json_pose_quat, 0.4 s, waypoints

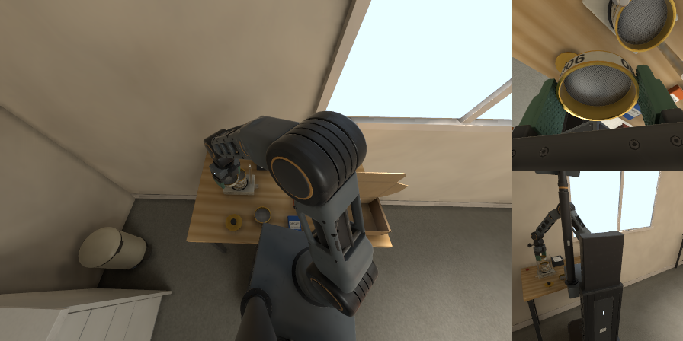R 309 363 209, -1 0 -100, 90 -44 -1, 75. Base. Head 13 58. Camera 7 182 782, 52 12 -85, 23 -97 0
{"arm": {"position": [0.309, 0.363, 0.209], "rotation": [0.001, -0.849, -0.528, 0.003], "gripper": 0.075}, "base": [0.000, 0.000, 0.000], "head": [0.228, 1.007]}

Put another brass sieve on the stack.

{"arm": {"position": [0.377, 0.355, 0.186], "rotation": [-0.001, -0.849, -0.528, 0.002], "gripper": 0.067}}
